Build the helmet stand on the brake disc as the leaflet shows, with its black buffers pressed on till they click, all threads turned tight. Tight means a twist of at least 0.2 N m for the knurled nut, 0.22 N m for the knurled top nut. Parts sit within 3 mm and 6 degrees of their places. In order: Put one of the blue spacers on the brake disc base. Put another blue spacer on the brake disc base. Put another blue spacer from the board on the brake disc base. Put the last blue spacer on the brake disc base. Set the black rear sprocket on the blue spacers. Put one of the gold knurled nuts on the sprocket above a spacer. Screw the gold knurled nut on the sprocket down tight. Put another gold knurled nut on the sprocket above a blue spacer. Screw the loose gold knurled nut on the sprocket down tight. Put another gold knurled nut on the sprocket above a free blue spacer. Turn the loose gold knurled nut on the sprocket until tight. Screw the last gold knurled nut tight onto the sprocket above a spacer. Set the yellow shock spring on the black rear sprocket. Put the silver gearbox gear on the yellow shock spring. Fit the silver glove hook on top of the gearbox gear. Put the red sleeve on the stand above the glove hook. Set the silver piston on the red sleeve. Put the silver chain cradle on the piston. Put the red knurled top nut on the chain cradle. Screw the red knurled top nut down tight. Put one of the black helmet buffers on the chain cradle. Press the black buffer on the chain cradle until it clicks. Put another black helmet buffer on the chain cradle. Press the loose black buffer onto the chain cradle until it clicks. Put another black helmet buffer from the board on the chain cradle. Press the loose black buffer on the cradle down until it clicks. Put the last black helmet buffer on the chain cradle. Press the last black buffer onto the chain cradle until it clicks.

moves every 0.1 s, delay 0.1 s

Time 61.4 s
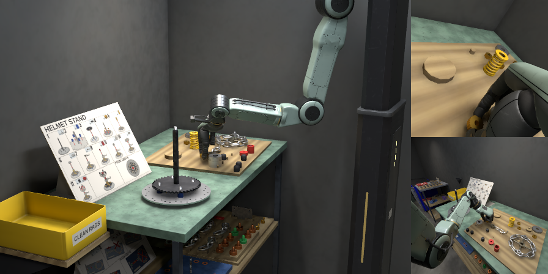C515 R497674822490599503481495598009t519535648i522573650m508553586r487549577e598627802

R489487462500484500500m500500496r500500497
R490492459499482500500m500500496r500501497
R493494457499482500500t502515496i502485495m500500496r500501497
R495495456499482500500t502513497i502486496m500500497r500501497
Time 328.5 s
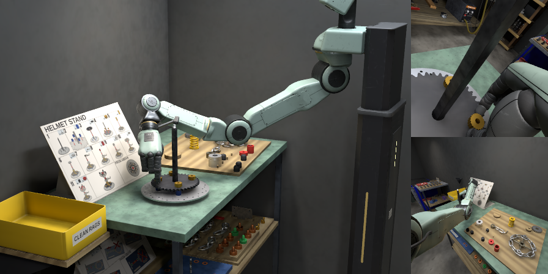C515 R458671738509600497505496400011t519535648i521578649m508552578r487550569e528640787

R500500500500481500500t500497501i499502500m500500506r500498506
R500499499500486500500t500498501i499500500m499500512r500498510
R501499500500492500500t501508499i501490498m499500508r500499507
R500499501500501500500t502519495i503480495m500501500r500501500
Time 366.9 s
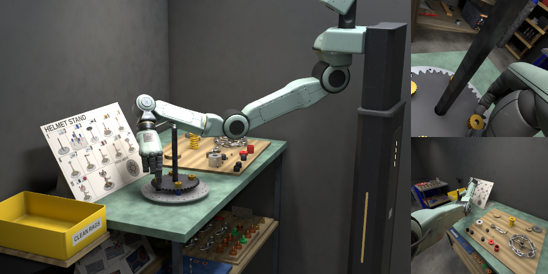C515 R458671738509600497517496401012t519534649i522579650m508552580r487550571e526636786

R500499499500486500500t500502500i499497500
R500499499500492500500t501505499i500495499m500500507r500499506
R500500500500502500500t501514496i501487496m500501498r500500499
R500500501500512500500t502523493i503480493m500500496r500500496
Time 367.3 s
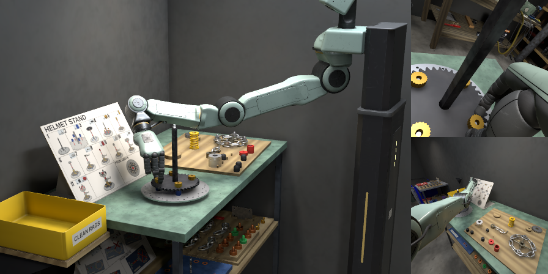C515 R459671738510600499533496406010t520535649i521577650m508552589r487549579e522624784

R500500501500516500500t502524492i504479492m500500496
R500499501500518500500t503524492i504478492m500500496r500500497
R500499500500521500500m500500496r500500497
R500500501500524500500m500500496r500500497
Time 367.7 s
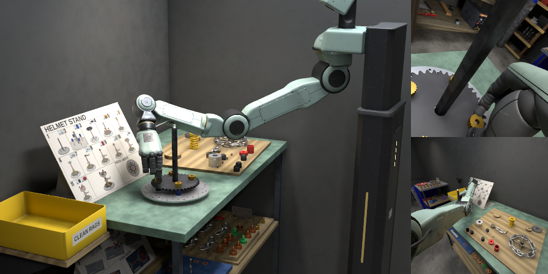C515 R459671738509600497509496400007t518538648i522575649m508553584r487549575e526637786

R500499501500526500500i502479493m500500496r500501497
R500499501500530500500t504522493i502480493m500500496r500501497
R500500501500532500500t503518495i502483495
R500499501500524500500t501508498i501493498m500500501r500499500
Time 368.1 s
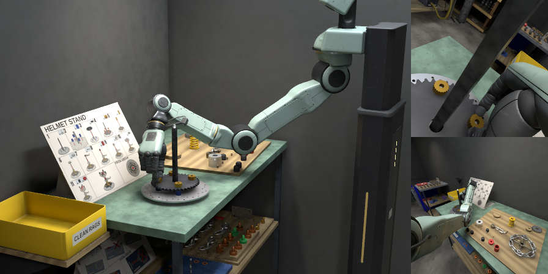C515 R459671738507600493466496406008t519538648i521576649m508553578r487550571e534652788

R500499500500511500500t499500500i501500500r500499502
R499500500500492500500t500499500i501500500m500500502
R499500500500474500500i501500500
R499500500500467500500t500500499i500500499m500500501
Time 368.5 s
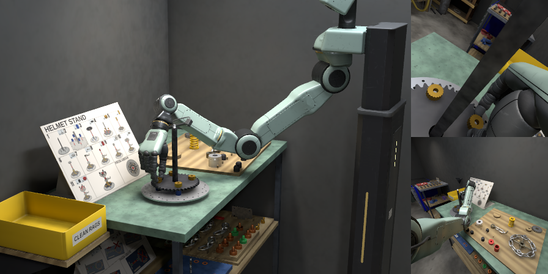C515 R458671739507600493462496407011t519535648i521578650m508553580r487549572e538656788

R500500499500469500500
R501499499500472500500
R501499499500476500500t499500500
R500499500500480500500t501500501i499502501m499500509r500500507
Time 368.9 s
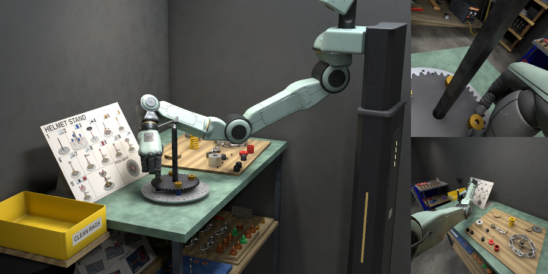C515 R459671738509600497507496400011t519535648i521578649m508553581r487549572e528641787

R500500500500482500500t501505500i499497500m499500507r500500506
R500500500500485500500t502513497i501489497m500500502r500501501
R500499499500490500500t502522493i503479493m500500496r500500496
R500499499500499500500t502523492i503478493
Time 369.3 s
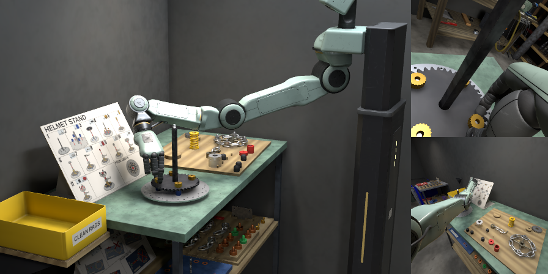C515 R459671738510600499532496405009t520537648i521577649m508552586r487549576e522626784

R500499500500509500500t502523492m500500496r500500497
R500499500500515500500i503480493m500500496r500501497
R500499500500517500500r500501497
R500499500500520500500m500500496r500501497
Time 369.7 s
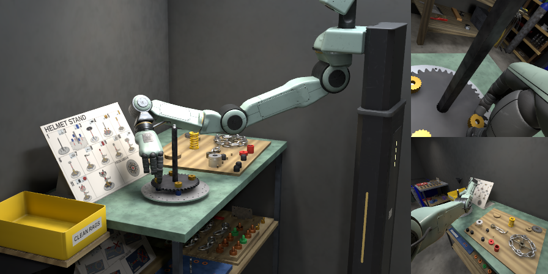C515 R459671738510600498519496402008t519537648i521576649m508552581r487549572e524631785

R500499500500524500500
R500499501499526501500m500501497r500501498
R500499501500529501500
R500499501500532500500m500501498r499501498
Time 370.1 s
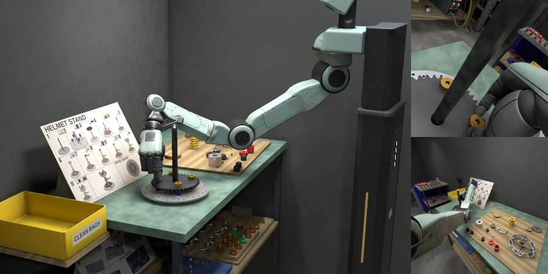C515 R459671739508600495482496402008t520538648i521576649m508553577r487550569e531647788

R500499501500527500500t501512497i502489497m500501500r500500499
R499499500500516500500t501500500i500499500m500499501r500499501
R499499500500498500500t501499500i500501500
R499500500500478500500r500500501
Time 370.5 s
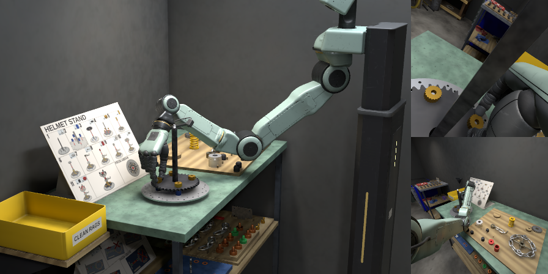C515 R459671738506600492453496412010t519536648i521577649m508553577r487550568e539657788

R500500499500468500500t501500500
R500500499500469500500
R500500500500471500500t500501500
R501499500500475500500
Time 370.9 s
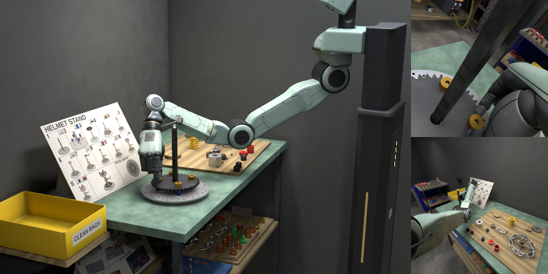C515 R458671738508600496495496400011t520535648i521578649m508552577r487550569e531646787

R500499500500479500500t499501499
R500500499500481500500t499501499
R500499499500483500500t500505499i500497500m500500512r500498510
R501499500500489500500t501515497i501488497m500500509r500498508
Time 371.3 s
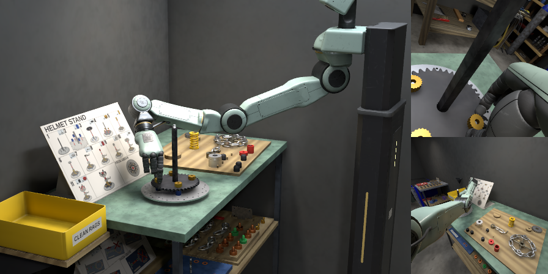C515 R459671738509600499527496404011t519535648i521578649m508552577r487550569e524631785

Rt502523493i503480493m500501503r500500502
R500500500500506500500t502524493i503479493m500500496r500500497
R500500500500514500500t503524492i504479493m500500496r500500497
R500500500500517500500m500500496r500501497
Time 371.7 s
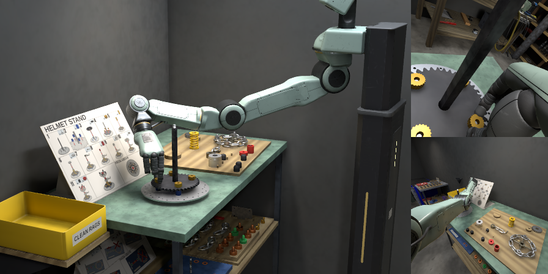C515 R459671738510600499527496404007t519538648i521576649m508552583r487549573e522627784

R500500500500519500500m500500496r500501497
R500500500500523500500r500501497
R500500500500525500500t505523493m500501497r500501497
R500500500499528500500
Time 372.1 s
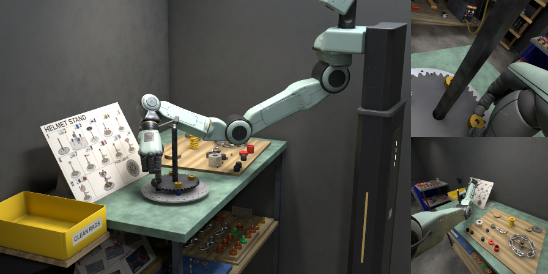C515 R459671738509600496496496400007t517538648i523576649m508552578r487550570e529642787

R499500501499532500500t507522493i501481494m500501498r500501498
R499500501500530500500t505515496i500488496
R499500501500520500500t502504499i500497499m500500501r500500501
R500500500500505500500t500499500i501500500m500499501
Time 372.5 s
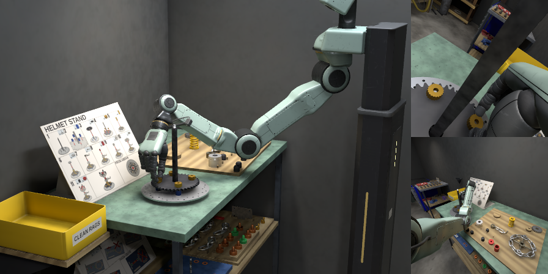C515 R459671739506600492455496411008t516538648i521576649m508554576r486551568e537656788

R500501499500484500500t501499500i501501500
R499500499500470500500t501499500
R499500500500468500500i500501500
R500500500500470500500
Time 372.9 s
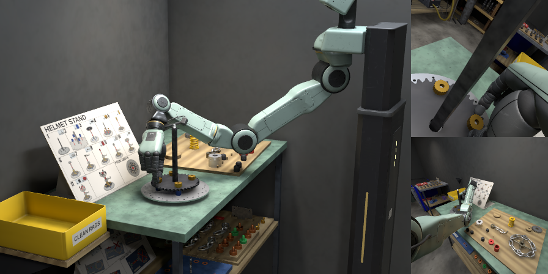C515 R458671738508600494480496402011t516535648i522578650m508553577r487551569e534651788

R501499499500474500500
R500499499500478500500
R499500500500480500500i500499500
R500500500500482500500t503500500i498501500m500500512r500497511
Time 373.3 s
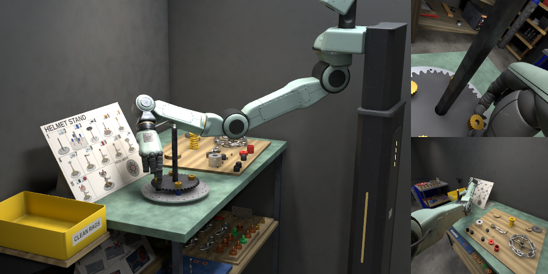C515 R459671738510600498518496402011t517535648i522578650m508553577r487551569e526636786

R501499499500487500500i498502500
R500499499500493500500t503508498i500494498m500500509r500499507
R500500500500503501500t503518495i502484495m500501499r500501498
R500500501500513501500t503526492i503477493m500500496r500500496
